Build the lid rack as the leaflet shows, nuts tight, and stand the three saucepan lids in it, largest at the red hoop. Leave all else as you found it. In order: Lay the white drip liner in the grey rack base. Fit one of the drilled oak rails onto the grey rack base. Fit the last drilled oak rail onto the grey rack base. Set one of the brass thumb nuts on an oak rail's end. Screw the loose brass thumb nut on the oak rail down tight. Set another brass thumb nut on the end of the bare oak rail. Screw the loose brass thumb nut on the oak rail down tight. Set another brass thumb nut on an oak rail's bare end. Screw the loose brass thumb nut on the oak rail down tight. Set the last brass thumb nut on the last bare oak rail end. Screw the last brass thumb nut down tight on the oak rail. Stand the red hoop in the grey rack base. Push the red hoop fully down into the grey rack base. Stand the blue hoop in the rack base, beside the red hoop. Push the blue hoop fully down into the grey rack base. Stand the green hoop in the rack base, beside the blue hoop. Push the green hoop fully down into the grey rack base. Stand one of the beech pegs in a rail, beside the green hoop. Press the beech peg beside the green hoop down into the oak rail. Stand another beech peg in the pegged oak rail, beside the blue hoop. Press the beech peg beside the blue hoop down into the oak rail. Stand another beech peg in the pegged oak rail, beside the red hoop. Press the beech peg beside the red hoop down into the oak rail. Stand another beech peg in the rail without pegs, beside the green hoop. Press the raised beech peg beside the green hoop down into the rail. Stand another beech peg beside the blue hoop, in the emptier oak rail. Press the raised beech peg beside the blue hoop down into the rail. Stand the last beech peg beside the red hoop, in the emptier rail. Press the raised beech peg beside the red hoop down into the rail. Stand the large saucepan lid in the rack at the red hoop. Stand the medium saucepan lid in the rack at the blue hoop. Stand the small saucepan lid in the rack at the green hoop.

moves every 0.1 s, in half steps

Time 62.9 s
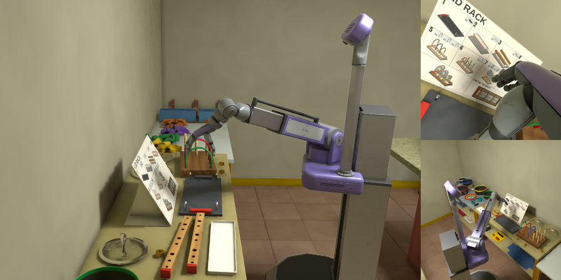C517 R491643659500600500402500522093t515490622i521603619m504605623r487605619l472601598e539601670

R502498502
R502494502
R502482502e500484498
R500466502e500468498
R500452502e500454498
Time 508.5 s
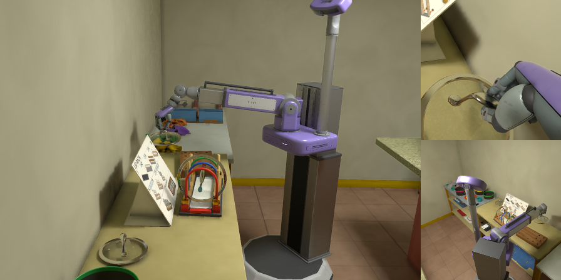C517 R439649771499600500415500448006t514537621i523559622m506556621r492528565l483530557e486602788

R533410410498468499500
R533410410500468500500
R533412411498468499500
R529424423498472499500
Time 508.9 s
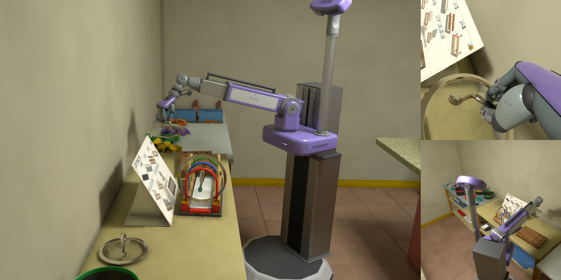C517 R445632753499600500428500431006t515537621i523559622m506556621r492528565l483531557e488588777

R522440439498478499500
R513462462498486499500
hold
R504492497
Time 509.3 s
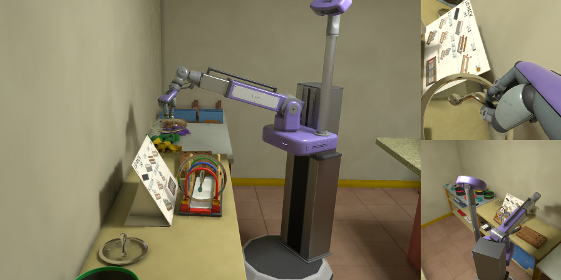C517 R448624744500600499436499423005t515537621i523559622m506556621r492528565l483531557e487581771

hold
Rt501510496r500500498l501500500
hold
hold
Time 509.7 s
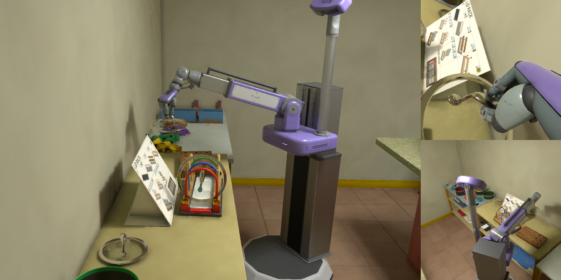C517 R448624744500600499436499423005t515537621i523559622m506556621r492528564l483531556e487581771

R501498503
hold
R503498504
hold
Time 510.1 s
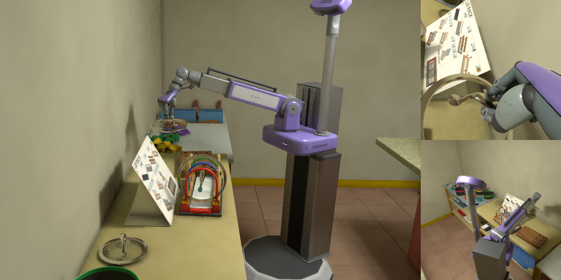C517 R448624745500600499436499423005t515537621i523559622m506556621r492528564l483531556e487581772

hold
hold
B500502500
B501507500
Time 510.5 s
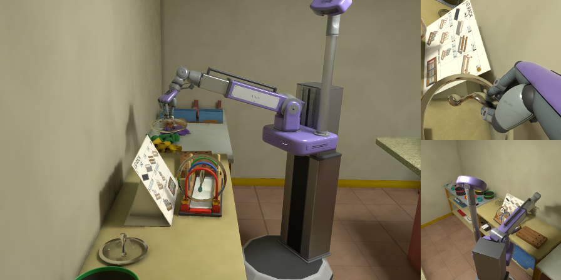C517 R448625745500600499436499423005t515537621i523559622m506556621r492528564l483531556e488581771

B501514500
R503494499502500501500 B502522500
R504494497 B502530500
B503538499
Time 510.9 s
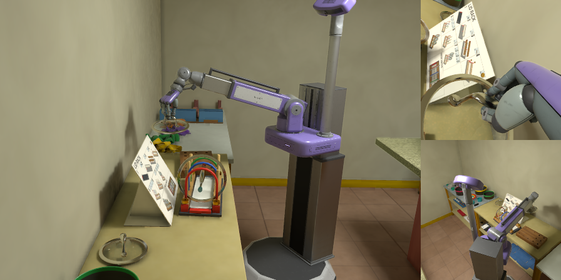C517 R452624738500600499436499423005t514537621i523559622m506556621r492528564l483531556e491581764

B504544499
B505551499
B505556500
R503496499t502509497 B505561500
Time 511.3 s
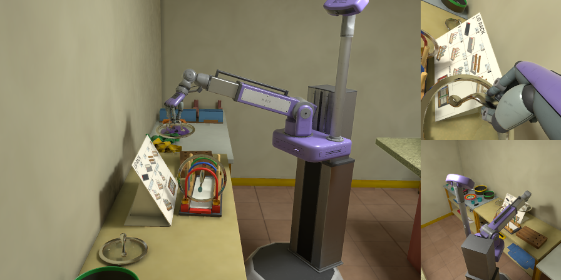C517 R460624719500600499436499424005t514537621i523559622m506556621r492528564l483531556e500581745

B506566499
B506570499
B506571499
B506573500
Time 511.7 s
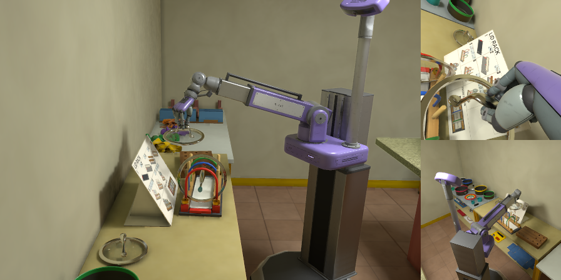C517 R472624693500600500435499424005t515537621i523559622m506556621r492528564l483531556e512581720

B507574499
B507575499
B507574499
B506573500
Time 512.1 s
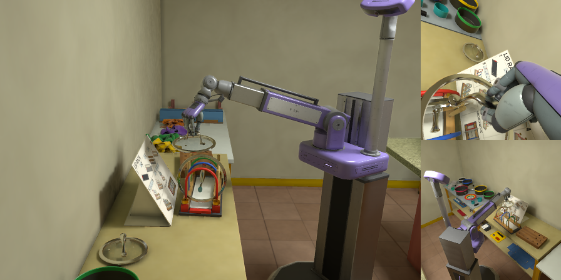C517 R485624666500600500435499424005t515537621i523559622m506556621r492528564l483531556e525581692

B506571499
B506568499
B506563499
B505560500
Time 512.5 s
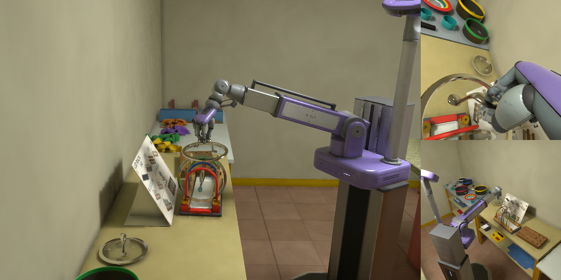C517 R496624643500600500435499424005t515537621i523559622m506556621r492528564l483531556e536581667

B504554500
B504547500
B504541499
B503534499
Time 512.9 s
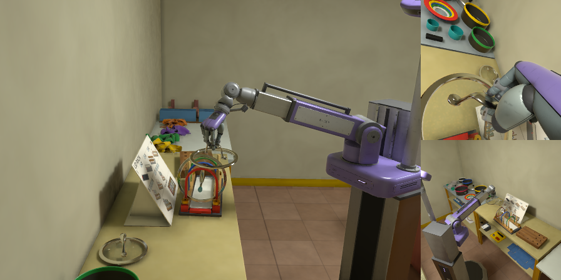C517 R505624622500600500435499424005t515537621i523559622m506556621r492528564l483531556e545581648

B502527500
Rt501510497i499493498m500496499 B502519500
B501511500
hold
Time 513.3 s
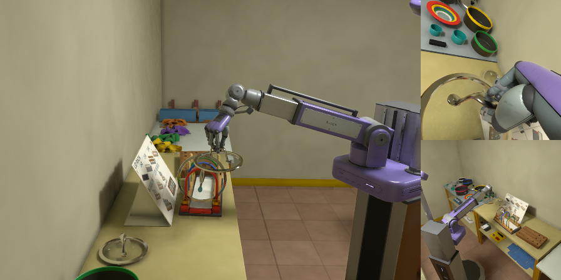C517 R509624614500600500435499424005t515536621i523558622m506555621r492528564l483531556e548581640

hold
hold
hold
hold
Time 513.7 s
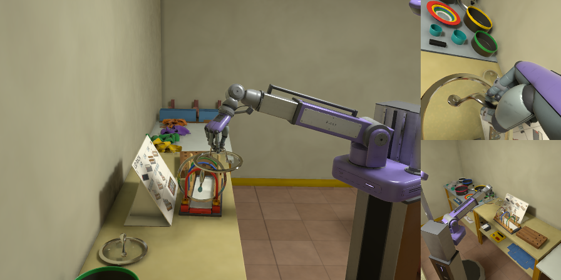C517 R509624614500600500435499424005t514536621i523558622m506555621r492528564l483531556e549581640

R508520488500496500500
R512550473500492500500
R518582455500486500500
R522600446500482500500
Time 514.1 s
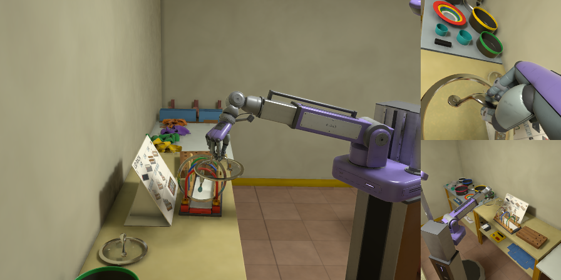C517 R510631610500600500438499422005t514536621i523558622m506555621r492528564l483531556e549589637

R525612441500480500500
R526616437500480500500
R526616437500480500500
R526614439500480500500
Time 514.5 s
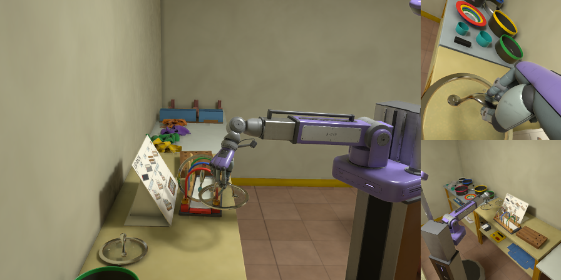C517 R515658597500600500451500413005t514536621i523558622m506555621r492528564l483531556e551609628

R526612439500480500500
R525612441500480500500
R522596451499484502500
R517578464499488502500
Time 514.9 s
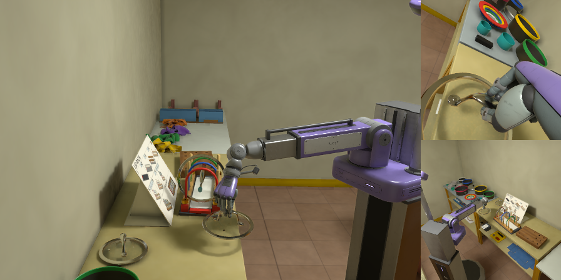C517 R519678586500600500461500408005t514537621i523557622m506555621r492528564l483531556e551628619

R511556481500492500500m500495498
R504542491
R503532497
R503530499
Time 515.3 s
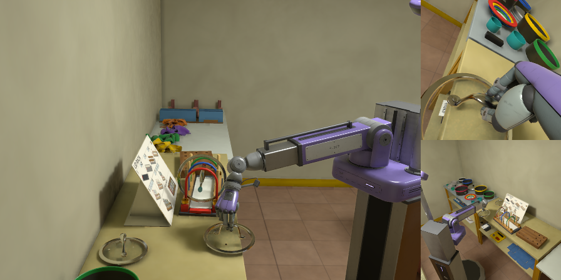C517 R521691582500600500466500406004t514536621i523557622m506555621r492528564l483531556e551636616

R502518501
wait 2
R501498503t501508498i500496499m499498499
Rt500503500i500499500m500499500r500500499
Rt500499500i499500500m500501500r500500499
Ri499500500r499500500
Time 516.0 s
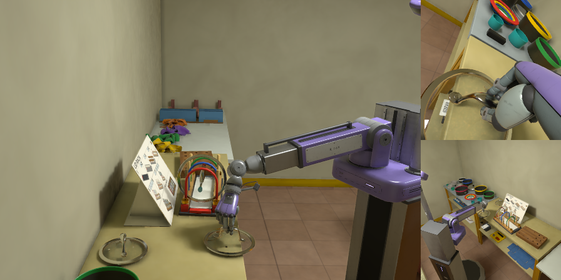C517 R521694582500600500466500406004t514536622i523558622m506553621r492528564l483531556e551639616

Rt500499499i500501500m500501500r499500500
Rm500501500r500500499
Rt500497500i500503500m500503500r500500499
R502498501t501493500i500510500m500510501r500500503l500499504
Rt501489500i501514500m500514501r500499505l500500505
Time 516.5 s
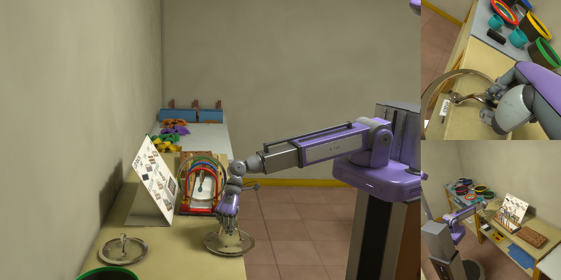C517 R521694582500600500466500406016t514531621i523564623m506560621r492528566l483530558e551639616

Rt501490500i501512500m500515501r500502508l500501510
Rm500510501r500501506l500501506
Ri500501501
R501494503r499501503l500500502
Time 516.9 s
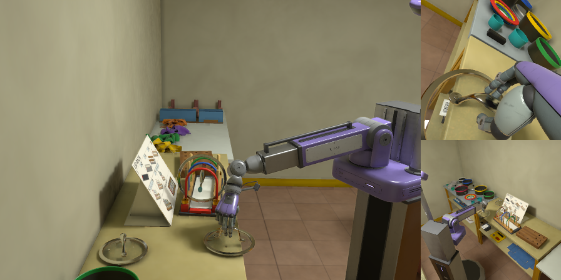C517 R521694582500600500466500406035t515523621i524573623m506573623r492529573l483531565e551639616

R501474503r499501503l500501502
R501452503499502502500t500499501l500501502
R503444503497518503500r500501502l500501502
R505450502495538506500r500501502l500501502
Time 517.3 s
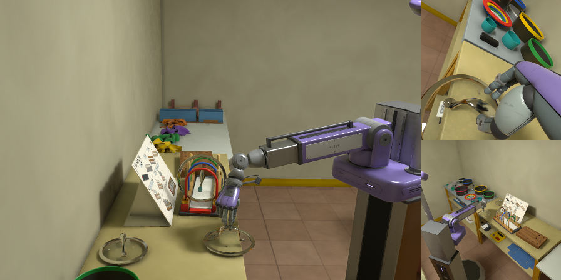C517 R521685582499600499458499409036t515522622i524573623m506573623r491531577l482532567e553633617

R508464501491558509500l500501502
R509480500491570511500l500500503
R510490502491576511500
R509492500492576514500
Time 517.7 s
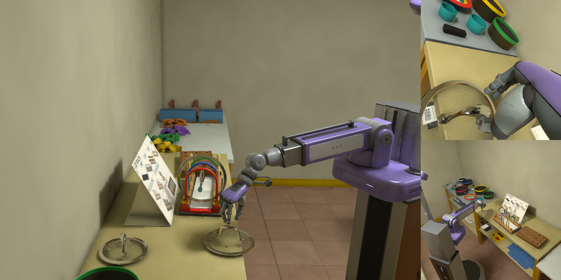C517 R523681582491599496422490438036t515522622i524573623m506573623r491531578l482532570e568630614

R512492499493574516500
R512492497492574518500
R518494495495574522500
R521498492497572527500
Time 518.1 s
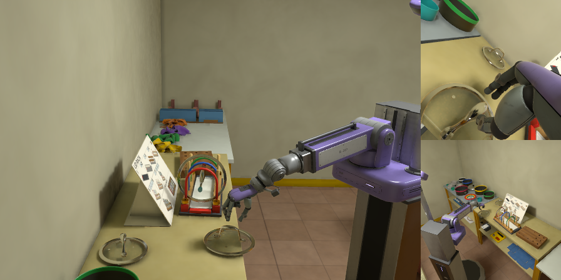C517 R525680581477597499404477484036t515522622i524573623m506573623r491531579l482532570e582633604

R526502490499570535500
R532506488501566542500
R546518481504556548500
R564532474509544552500
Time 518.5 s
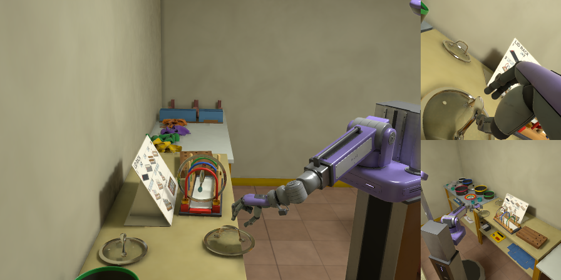C517 R530681579456589511413455519036t515522622i524573623m506573623r491531579l482532570e595642588

R582550469513526554500
R589564468515510553500
R583578472517502549500
R565586479517502545500
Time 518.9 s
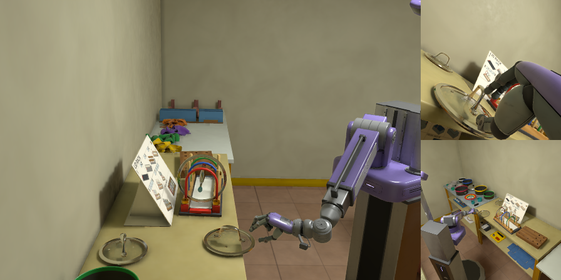C517 R546692574430567525437425523036t515522622i524573623m506573623r491531579l482532570e613667576

R527582493515502535500
R489568506511500525500
R462542516
R454520519502500505500
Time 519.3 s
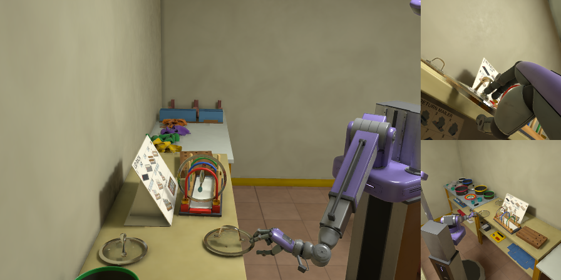C517 R544705574418550529453413517036t515522622i524573623m506573623r491531579l482532570e613688574

R454504519
R459500519
R473498512
hold
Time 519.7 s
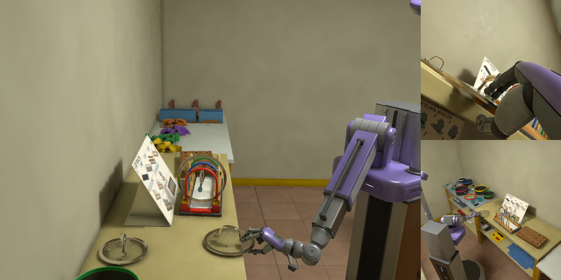C517 R538705576418550529453413517036t515522622i524573623m506573623r491531579l482532570e606690576

hold
hold
Rt500504499i500492499m500497500
Rt500506499i500491499m500496500
Rt500505500m500496500
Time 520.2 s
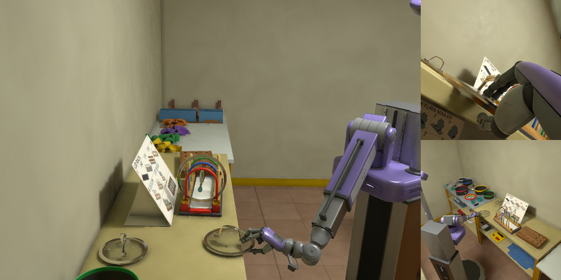C517 R538705576418549529453413517027t515526622i524566623m506570623r491531579l482532570e606690576

Rt500504500i500499500m500496500
Rt500503500i500501500m500496500
Rt500504500m500496500
Rt500504500m500496500
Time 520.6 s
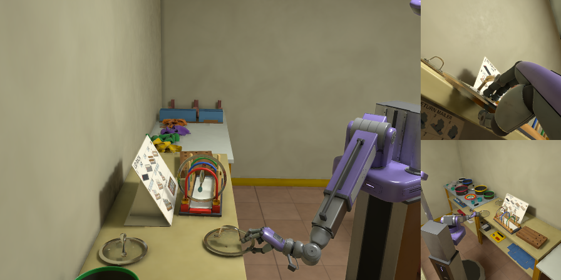C517 R538705576418549529453413517022t515530622i524567623m506566623r491531579l482532570e606690576

Rt500504500m500501500
Rt500504500m500501500
Rt500504500
Rt500504500
Rt500499500m500499500
Rt501505498i499497500m500496499r500500498l500500499
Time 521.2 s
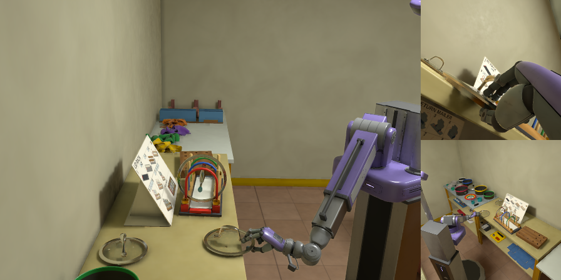C517 R538705576418549529453413517018t515534622i524567623m506567623r491531579l482532570e606690576

Rt501510496i499494499m500493498r500499496l501499497
Rt502513495i499493499m500492497l502499496
Rt502508497i499496499m500495498r500499496l502499496
R499490502499500497500t502503499r500499496l501499496
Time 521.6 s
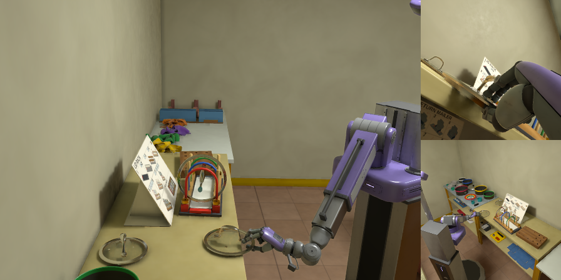C517 R538705576418549529454413516010t515540620i523565623m507564622r491530575l483531566e606690576

R497472503t501504499i500496499r500499496
R493450506498500495500t501506498m499496499r500499496l501500497
R489440506498500495500t501508497r500499496l501500497
R481426509496500489500t501509497i499498500r500499496
